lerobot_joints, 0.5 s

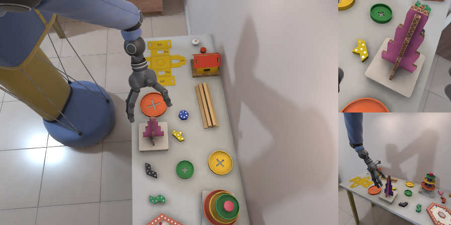R joints 122 9 -142 115 -70 -3 -37, 740 -218 161, 29 -52 -81, -77 -63 13, 148, tips 0 -85 177, 15 86 178, -15 86 178. Torso joints 704. Base. Camera 930 -605 1038, -11 40 -91, 97 24 -2
{"j1.pos": 121.9, "j2.pos": 8.6, "j3.pos": -142.3, "j4.pos": 115.1, "j5.pos": -70.0, "j6.pos": -3.1, "j7.pos": -37.2, "grip.pos": 97, "thumb_x.pos": 0.0, "thumb_y.pos": -84.5, "thumb_z.pos": 177.4, "index_x.pos": 15.2, "index_y.pos": 86.4, "index_z.pos": 178.3, "middle_x.pos": -15.2, "middle_y.pos": 85.7, "middle_z.pos": 178.3, "t1.pos": 703.9, "forward.pos": 0.0, "left.pos": 0.0, "turn_left.pos": 0.0}

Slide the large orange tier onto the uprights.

{"j1.pos": 116.1, "j2.pos": 7.6, "j3.pos": -138.4, "j4.pos": 121.8, "j5.pos": -68.7, "j6.pos": -20.3, "j7.pos": -42.0, "grip.pos": 100, "thumb_x.pos": 0.0, "thumb_y.pos": -88.2, "thumb_z.pos": 176.4, "index_x.pos": 15.2, "index_y.pos": 86.8, "index_z.pos": 178.4, "middle_x.pos": -15.2, "middle_y.pos": 86.0, "middle_z.pos": 178.5, "t1.pos": 703.4, "forward.pos": 0.0, "left.pos": 0.2, "turn_left.pos": 0.0}
